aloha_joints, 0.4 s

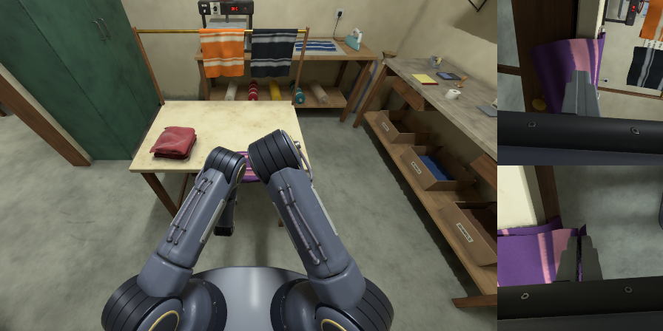R joints -39 70 -50 82 38 42 -103, 575 -101 805, 14 0 -99, -99 0 -14, 3. L joints -29 85 -21 113 24 -88 -84, 544 93 791, 99 0 -15, 15 0 99, 0. Torso joints 500. Base. Head 0 50. Camera 51 0 1510, 64 0 -77, 0 -100 0
[-0.500, 1.483, -0.370, 1.966, 0.415, -1.532, -1.458, 0.00, -0.681, 1.226, -0.871, 1.423, 0.666, 0.734, -1.798, 0.03, 0.500, 0.000, 0.000, 0.000, 0.000, 0.872]

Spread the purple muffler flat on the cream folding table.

[-0.551, 1.173, -0.388, 2.086, 0.355, -1.082, -1.549, 0.00, -0.681, 1.226, -0.871, 1.424, 0.666, 0.734, -1.798, 0.05, 0.500, 0.000, 0.000, 0.000, 0.002, 0.871]
